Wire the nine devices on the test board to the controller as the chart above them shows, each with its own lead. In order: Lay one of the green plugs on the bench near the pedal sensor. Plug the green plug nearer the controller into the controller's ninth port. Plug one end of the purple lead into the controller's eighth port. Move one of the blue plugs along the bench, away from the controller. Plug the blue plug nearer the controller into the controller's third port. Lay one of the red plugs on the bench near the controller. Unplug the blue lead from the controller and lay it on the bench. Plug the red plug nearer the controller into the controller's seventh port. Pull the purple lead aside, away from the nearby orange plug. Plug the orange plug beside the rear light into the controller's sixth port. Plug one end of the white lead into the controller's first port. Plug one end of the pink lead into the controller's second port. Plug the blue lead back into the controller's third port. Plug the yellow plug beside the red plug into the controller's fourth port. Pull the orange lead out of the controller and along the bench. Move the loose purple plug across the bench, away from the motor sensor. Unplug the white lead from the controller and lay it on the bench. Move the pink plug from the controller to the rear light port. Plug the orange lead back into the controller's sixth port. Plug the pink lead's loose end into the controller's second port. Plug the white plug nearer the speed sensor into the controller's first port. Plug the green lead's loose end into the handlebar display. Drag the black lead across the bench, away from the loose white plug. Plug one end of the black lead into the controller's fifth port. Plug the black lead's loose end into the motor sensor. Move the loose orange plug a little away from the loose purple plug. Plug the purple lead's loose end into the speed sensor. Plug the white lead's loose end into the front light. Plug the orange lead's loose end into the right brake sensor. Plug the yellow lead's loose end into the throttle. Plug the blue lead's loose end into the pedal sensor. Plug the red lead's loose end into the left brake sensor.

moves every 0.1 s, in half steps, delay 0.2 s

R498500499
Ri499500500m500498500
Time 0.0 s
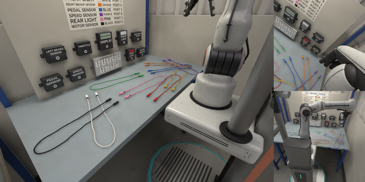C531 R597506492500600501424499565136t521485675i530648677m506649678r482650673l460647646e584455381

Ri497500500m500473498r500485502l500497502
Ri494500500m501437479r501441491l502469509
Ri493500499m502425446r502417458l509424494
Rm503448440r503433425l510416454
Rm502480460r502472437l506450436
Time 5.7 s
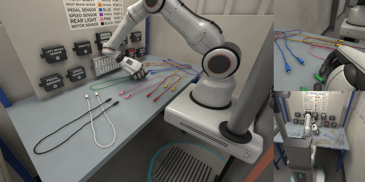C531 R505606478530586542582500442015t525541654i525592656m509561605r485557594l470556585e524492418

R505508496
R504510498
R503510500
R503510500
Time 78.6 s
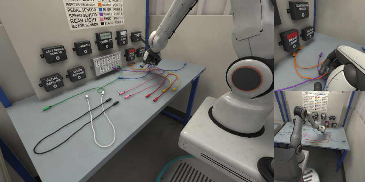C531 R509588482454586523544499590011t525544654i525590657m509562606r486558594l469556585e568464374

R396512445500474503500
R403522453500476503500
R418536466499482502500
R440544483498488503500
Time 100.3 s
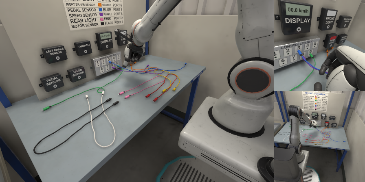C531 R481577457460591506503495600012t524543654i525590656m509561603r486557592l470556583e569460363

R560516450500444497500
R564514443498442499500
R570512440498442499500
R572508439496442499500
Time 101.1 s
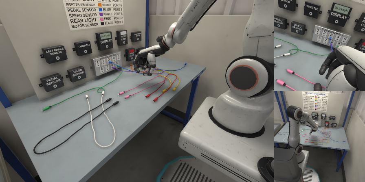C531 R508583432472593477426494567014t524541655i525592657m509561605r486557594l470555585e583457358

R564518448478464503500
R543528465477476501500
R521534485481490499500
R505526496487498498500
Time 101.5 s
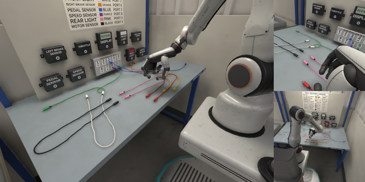C531 R524585417479590461408496538014t524541655i525592657m509561605r486557594l470555585e585458363

hold
hold
R491512496
R480526490
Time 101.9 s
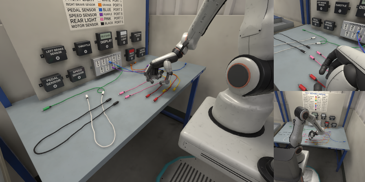C531 R526590415482586452406500535014t524541655i525592657m509561605r486557594l470555585e584460372

R476532489501498498500
R476530489
R477528491
R477528488
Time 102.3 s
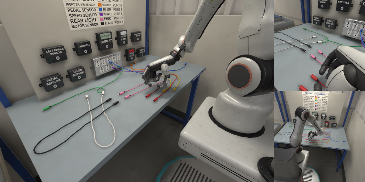C531 R522595413483586451406501534014t524541655i525592657m509561605r486557594l470555585e581462376

R477530488
R477530491
R486526495
R494522498
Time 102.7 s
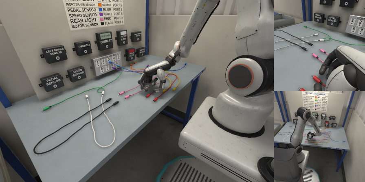C531 R517601411483586451406501534014t524541655i525592657m509561605r486557594l470555585e578464379

R500516500502500501500
R500512500
R500508500
hold
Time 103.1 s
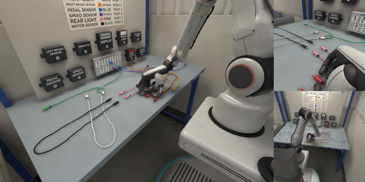C531 R515607410483586451406500533014t524541655i525592657m509561605r486557594l470555585e576466383

R501504498i499501500
hold
hold
hold
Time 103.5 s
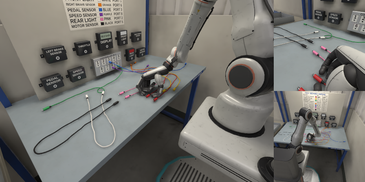C531 R515607411483586452406500534014t525541654i525591656m509561605r486557594l470555585e576467384

Rt499505500i500496501
Rt500505500
hold
Rt500502500i501496500
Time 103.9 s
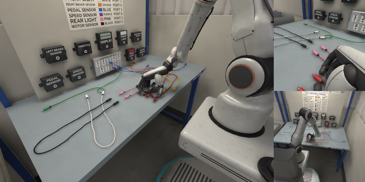C531 R515607411483586452406500534011t525543654i525590656m509561605r486557594l470555585e576467384

Ri500496500
Rt499502500i500496500
Rt499503501i500496501
Rt499503501i500496501
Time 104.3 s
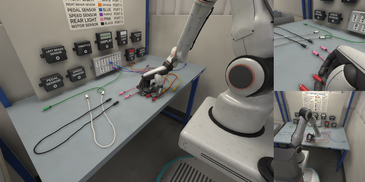C531 R515608411483586452406500534006t525546654i525585656m509561605r486557594l470555585e575467384

Rt499504500i500496500
Rt499504500i500495500
Rt500502499i501497499
Rt501510496i502490495m500500497r500501496l501500497
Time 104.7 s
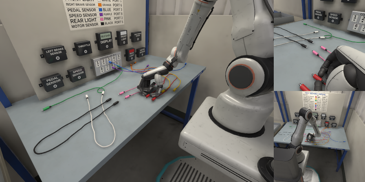C531 R515607411483586452406500534001t525549655i526582657m509561605r486557594l470555585e576467384

Rt501517492i503483491m500499495r500500496l501501496
Rt502519491i504482490r500500496
Rm500500495r500500496l501501496
Rt502519491i504482490m500500495r499500496
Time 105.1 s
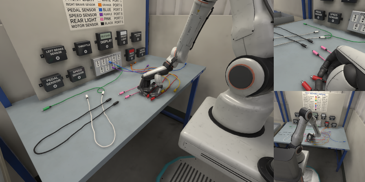C531 R515608411483586452406500534000t525552653i526578656m509561602r486557591l470556582e575467384

Rm500500496r499500496l500501497
Rm500500496r500501496l500501497
Rm500500496r500501496l500501497
R501490498502500501500m500500496r500501496l500501497
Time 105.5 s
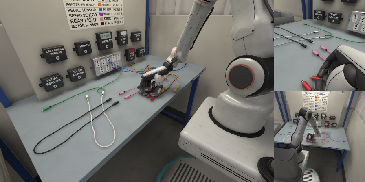C531 R515608411483586452406500534000t525552654i526578656m509561596r486557586l470557578e576467384

R501468498506500502500m500501497l500501497
R500436500512500504500t503518491i504483490m500502498r500502497l500501497
R496408505516500502500t502515493i503486492m500502498
R489404512509500494500t502517492i503484491m500502498r499502499
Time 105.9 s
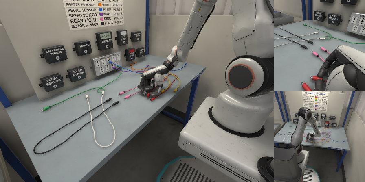C531 R515605411482587454406499534000t524552654i526578656m509561591r486558581l469559574e577465381

R480420520494502485500t503519491i504482490r499502499
R474444528483506475500t503520490i502481488
R472462531480510470500
R471472533481514466500
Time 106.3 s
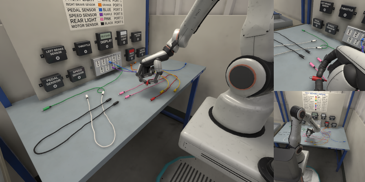C531 R513586413485590459406501535000t524552655i528578657m509564589r486561579l469559572e581458364

R472478534485518464500
R471482533492520464500
R469486532496524465500
R469488532500528463500
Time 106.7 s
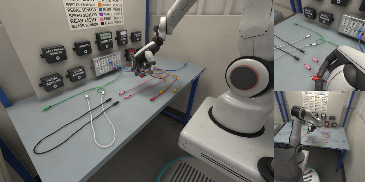C531 R507579421504584445416533544000t524552655i527578657m509564589r486561579l469559572e575460369

R469490535505530464500
R468490533509532467500
R468492533515536469500
R469494532520538470500
